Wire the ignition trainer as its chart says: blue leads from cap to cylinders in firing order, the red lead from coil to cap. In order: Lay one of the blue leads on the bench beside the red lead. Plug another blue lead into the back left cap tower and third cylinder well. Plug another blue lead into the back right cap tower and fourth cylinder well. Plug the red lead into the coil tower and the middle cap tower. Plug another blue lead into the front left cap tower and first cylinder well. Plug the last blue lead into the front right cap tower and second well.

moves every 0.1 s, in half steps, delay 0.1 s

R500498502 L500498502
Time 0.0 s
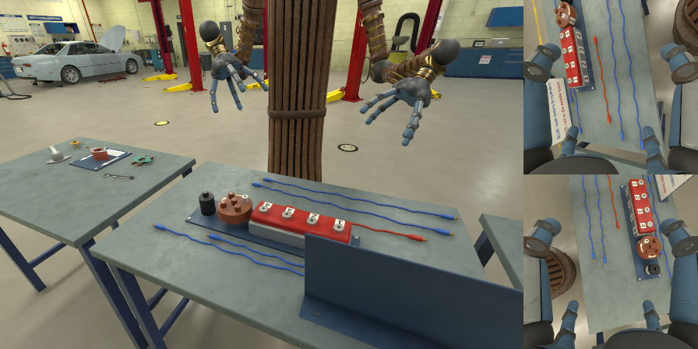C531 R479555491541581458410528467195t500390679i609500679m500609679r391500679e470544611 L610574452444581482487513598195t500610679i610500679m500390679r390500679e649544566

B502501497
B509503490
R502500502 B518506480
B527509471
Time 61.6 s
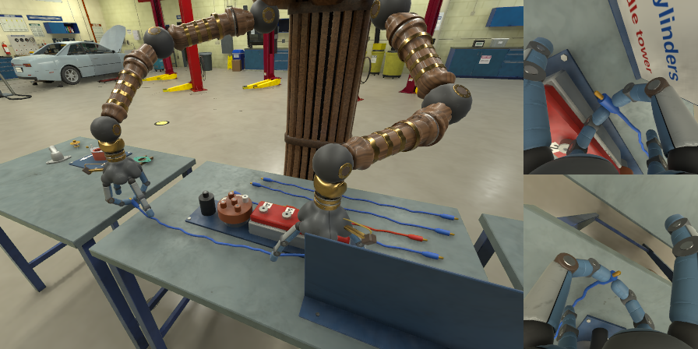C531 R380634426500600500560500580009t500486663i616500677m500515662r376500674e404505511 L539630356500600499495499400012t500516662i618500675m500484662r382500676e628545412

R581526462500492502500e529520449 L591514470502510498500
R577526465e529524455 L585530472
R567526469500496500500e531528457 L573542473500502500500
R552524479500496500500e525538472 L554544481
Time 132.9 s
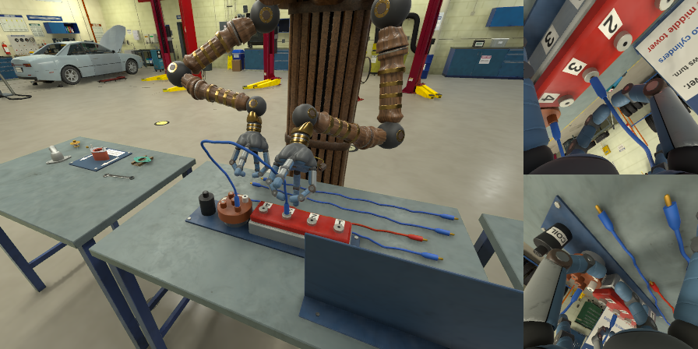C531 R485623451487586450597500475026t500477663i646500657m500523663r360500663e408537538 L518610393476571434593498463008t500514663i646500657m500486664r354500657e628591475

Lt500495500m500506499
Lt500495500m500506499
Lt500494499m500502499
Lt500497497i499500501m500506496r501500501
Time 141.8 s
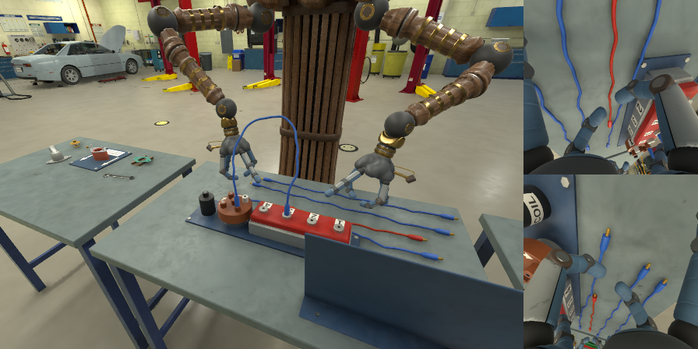C531 R477630460516596478581500559026t500477663i646500657m500523663r360500663e408487519 L584629412466593486534499406026t500523663i646500658m500477663r354500658e692521467

R497524470522470522500e559524433 L584504410504536482500
R498538480520476522500e549556451 L582504412504536478500
R496536492514484516500e533552471 L580504412500534476500
R498524500506494508500e514542490 L578508415498532476500
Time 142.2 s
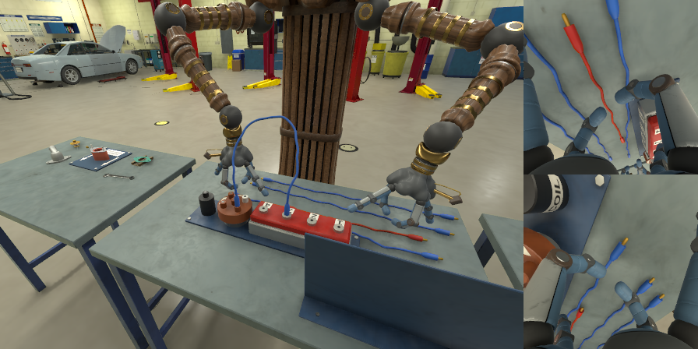C531 R476635452503600497565500576026t500477663i646500657m500523663r360500663e420490505 L603630391476597498507500400026t500523663i646500658m500477663r354500658e685509456

R498508504502500502500e504522498 L569514425498528474500
Re502512500 L557524439496522474500
L539532461496516480500
L520532480496510486500
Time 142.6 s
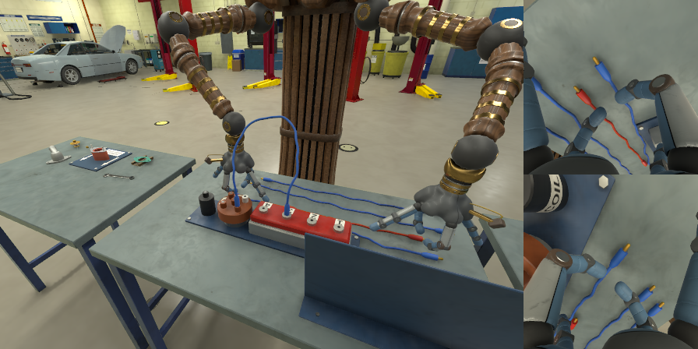C531 R475639452500600500562500578026t500477663i646500657m500523663r360500663e421495504 L618634374493600502486501401026t500523663i646500658m500477663r354500658e674509447

L508524498496504490500
L502508504
hold
hold
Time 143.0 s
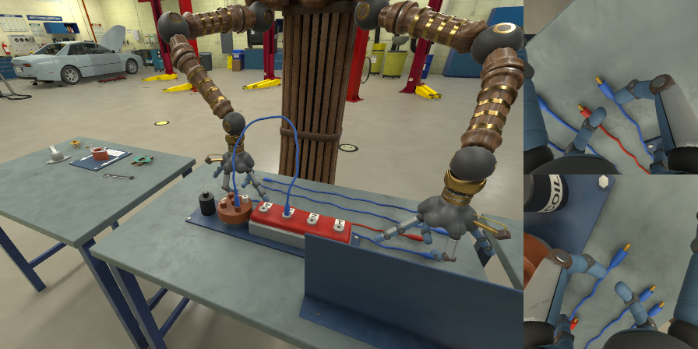C531 R475639452500600500563500578026t500477663i646500657m500523663r360500663e421495504 L622639371500600500482500402026t500523663i646500658m500477663r354500658e670511445

hold
hold
L496498504
R498500504 L494496504
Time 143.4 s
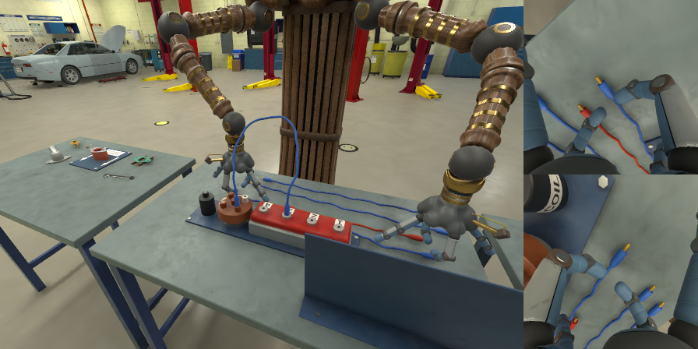C531 R475639452500600500563500578026t500477663i646500657m500523663r360500663e421495504 L622639371500600500482500402026t500523663i646500658m500477663r354500658e670510445

hold
L498496504
hold
hold
R492506508500498500500e496516506 L502506502500502500500
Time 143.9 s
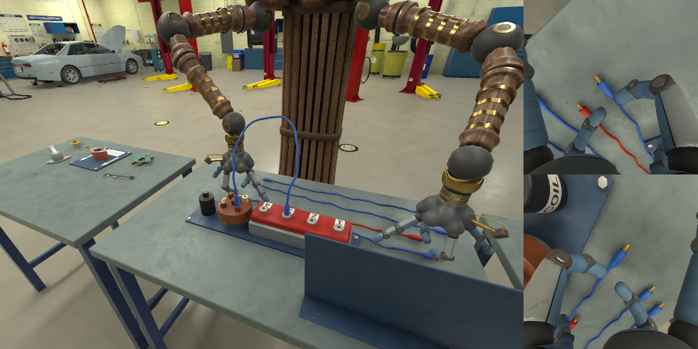C531 R475639453500600500563500578026t500477663i646500657m500523663r360500663e421495504 L621639371500600500482500402026t500523663i646500658m500477663r354500658e670510444

R486516512500496502500e488532518 L506516502
R482526514498496500500e484546526 L508526502500502500500
R482532514498496500500e483554530 L508532500500504500500
R486534510e490554526 L504532502
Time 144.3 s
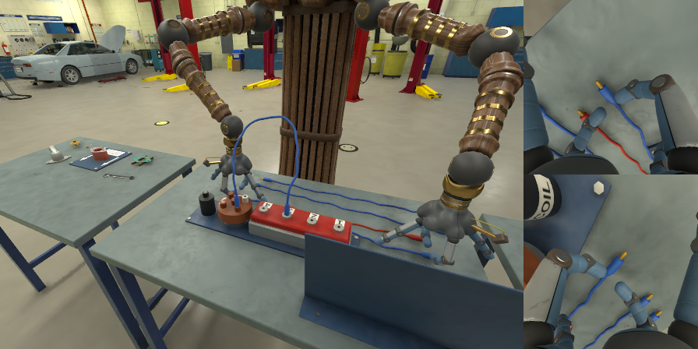C531 R472643454500600500560500580026t500477663i646500657m500523663r360500663e418500508 L623644371500600500480500402026t500523663i646500658m500477663r354500658e669513445

R496528506e500546514 L502526502
R500518502e502536510 L502516502
R500512502e502530508 L500510504
Re500520508
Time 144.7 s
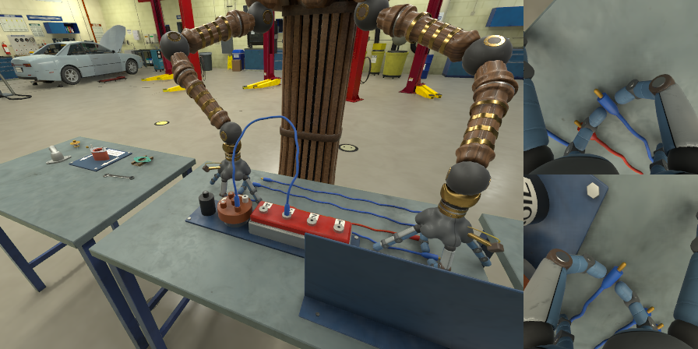C531 R471649455500600500560500580026t500477663i646500657m500523663r360500663e417509512 L623649371500600500479500402026t500522662i646500658m500477663r354500658e667518445

Rr494500494 L500500504
Lm500500501
Rr494500495 Lt500501501
R500502502t500502500m500498500 Lt500498501m500502501
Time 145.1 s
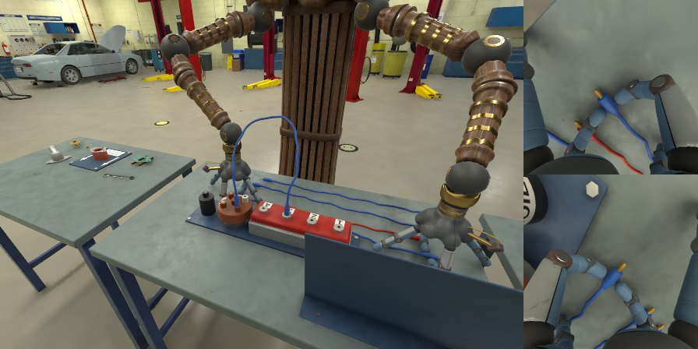C531 R471649455500600500560500580026t500477663i646500657m500523662r359500662e416511514 L623649371500600500479500402025t500522662i646500658m500478662r354500658e666518445

Rt500505500m500496500e502512502 L498502504t500496501m500504501
R502502502e500518508 Lm500504500
Rt500504501m500496501e502514504 Lt500496501m500504501
R500500502t500504501m500496501 L498502502t500496501m500504501
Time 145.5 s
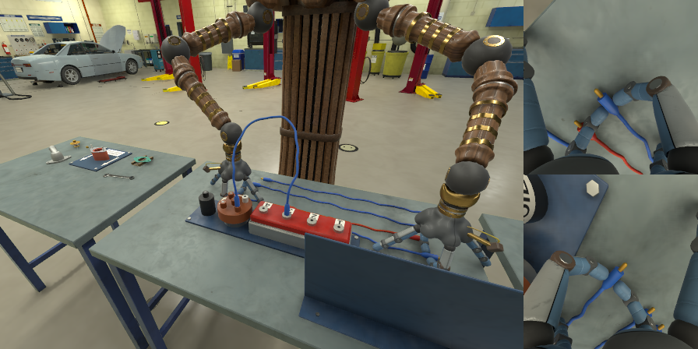C531 R471649455500600500560500580017t500482662i646500657m500519662r354500658e416513515 L623649371500600500479500402017t500518662i646500658m500481662r354500658e666518445

Rt500504501m500496501 Lt500496501m500504501
Rt500500499m500500499 L498502504t500500499m500501499
Rt500501498i498500502m500497497r502500502 Lt500499498i496500504m500504497r503500502
Rt500503496i495500505m500494495r506500505 Lt500497496i492500506m500507494r507500506
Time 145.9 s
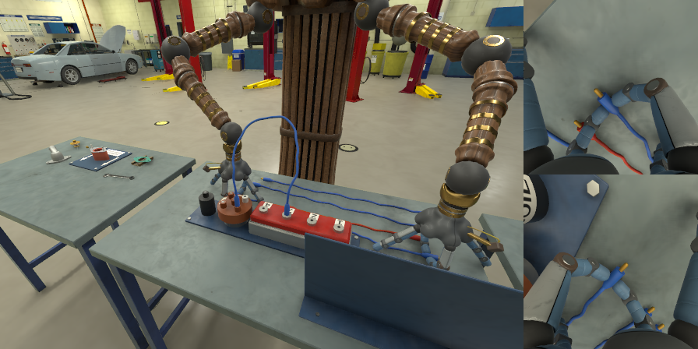C531 R471649455500600500560501580014t500484663i646500657m500517663r354500658e416513515 L623649371500600500479500402013t500516663i646500658m500483663r354500658e666518445

R498498502500502500500t500505496i492500506m500491494r509500508 L498500504t500495496m500508494r508500507
R500488502500508500500t500509494i492500506m500486491r509500507 L498488504500496500500t500491494i492500506m500513490r508500506
R500476504500516502500t500511492i492500506m500484488r508500506 L500474504498492498500t500490493i492500506m500516488r508500506
R500456506502518516500i492500505r508500506 L502452506490490488500t500490493i492500506r508500506
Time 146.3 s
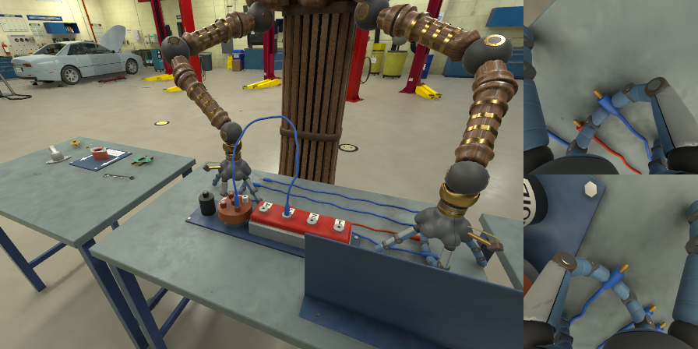C531 R471648455499600500563501577011t500485661i637500664m500515661r363500665e416513515 L623648371500600500481500402011t500515661i637500664m500484661r363500665e667518445

R502440508503518528500t500511492i492500505r508500505 L500436508482492480500t500490493i492500505r508500505
R506440508505510538500i492500505r508500505 L500436508475498474500i492500505r508500505
R504448508507502544500i492500505r506500504 L502448510471504469500i492500505r507500504e500460490
R504456508507500546500i493500504r507500504e578470419 L502456510469506471500i492500505r507500504e500480496
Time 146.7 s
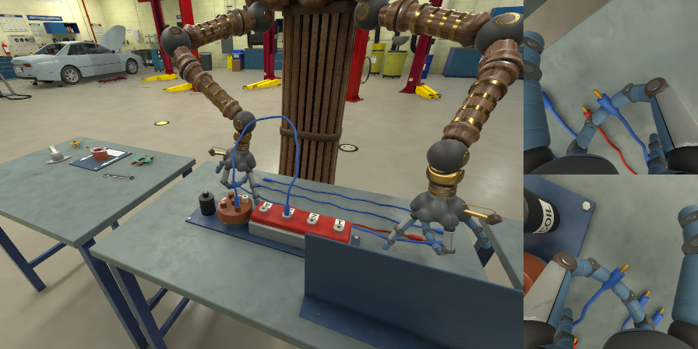C531 R471636456477597503569514571010t500485661i629500670m500515660r372500671e420506508 L624636371516597485483487402010t500515661i628500671m500485660r372500671e670505443

R504460510503500544500i492500504e579476428 L502460510467506473500i491500505r507500504
R504462508499502544500i493500504r503500502e577498441 L502460510463504473500e494498496
R502464510499504544500i494500503m500485489r503500501e567528457 L502464512462502475500e502530508
R502464512497506544500i495500503e569532461 L502464510460498477500i496500501r502500501e498538506
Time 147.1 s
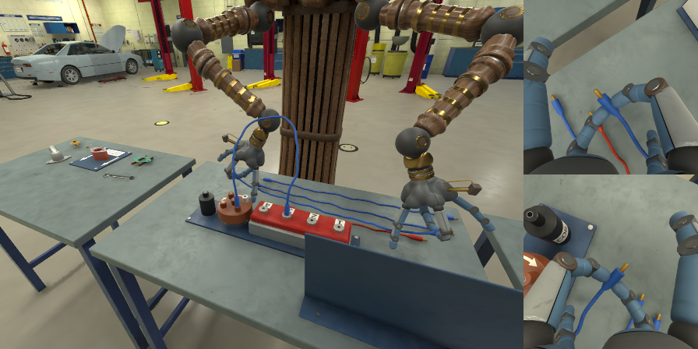C531 R471627457447585505562535570010t500485661i620500675m500515660r377500674e435501493 L625627372533585459475466409010t500515661i619500676m500485660r379500675e671501443

R502464512495508546500r501500500 L502462510460494477500e484528496
R502462510495512544500m501485490r503500501e585508456 L502460508460490479500
R502462510495514542500r504500502e585506460 L504462508462488483500
R502468508495512532500e563508473 L504468508470488485500
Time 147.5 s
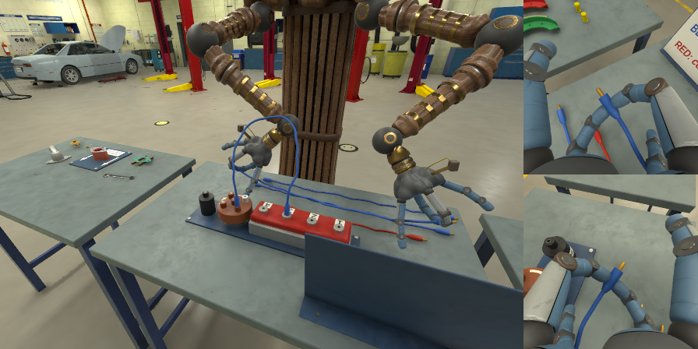C531 R471618459423564508553556564010t500486661i616500677m500515661r381500675e450504485 L626618373547564439473445421010t500515661i616500677m501485660r380500676e670506443

R502478508498508522500e542510485 L504476506480490488500m499516488r502500500
R498488506500504512500 L500488506488494494500
R498496506500502504500 L500494504
Lr502500501
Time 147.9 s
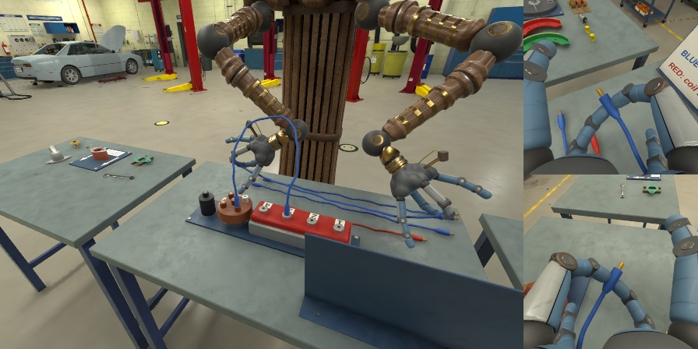C531 R471613460415552511547564561010t500486661i616500677m501515661r384500677e460505481 L626613374553553434474436428010t500515661i616500677m500485660r383500676e666510442

hold
R498500502
hold
hold
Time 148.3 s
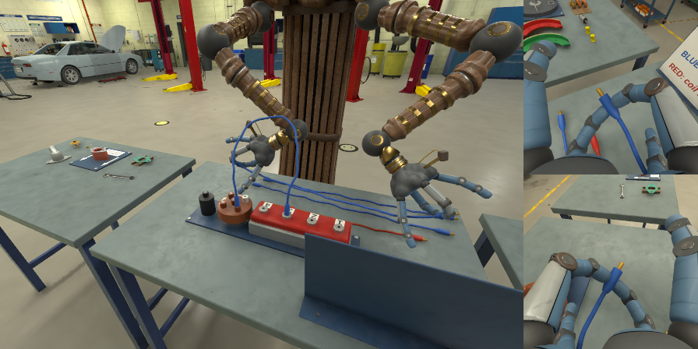C531 R471613460415552511547564560010t500486661i616500677m501515661r384500677e460505481 L626613374554553434474436428010t500515661i616500677m500485660r384500677e666510442

hold
hold
hold
L500498502
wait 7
Rm499484489r501500500
hold
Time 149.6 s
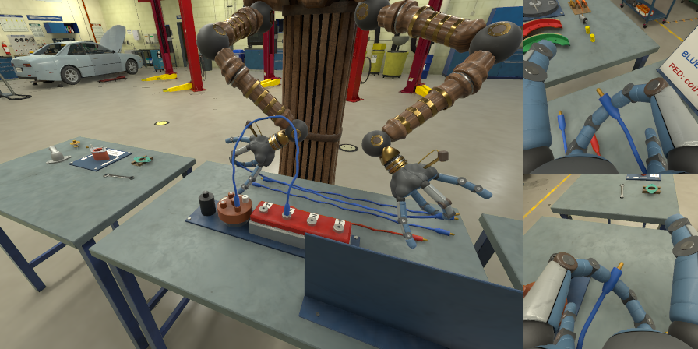C531 R471613460415552511547564561010t500486661i616500677m500515661r384500677e460505481 L626613374554553434474436428010t500515661i616500677m500485660r384500677e666510442

hold
Rm500483488
hold
hold
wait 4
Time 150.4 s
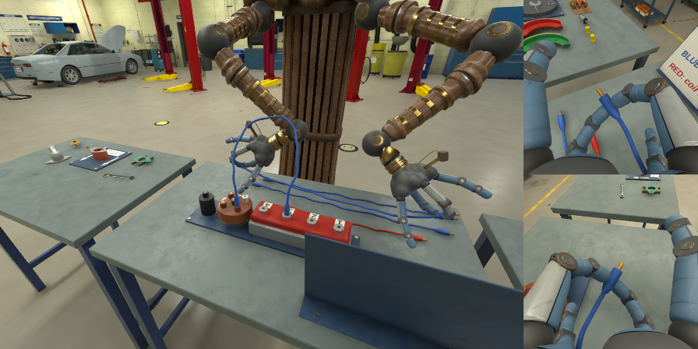C531 R471613460415552511547564561010t500486661i616500677m500515661r385500677e460505481 L626613374554553434474436428010t500515661i616500677m500485660r384500677e666510442

hold
hold
hold
hold
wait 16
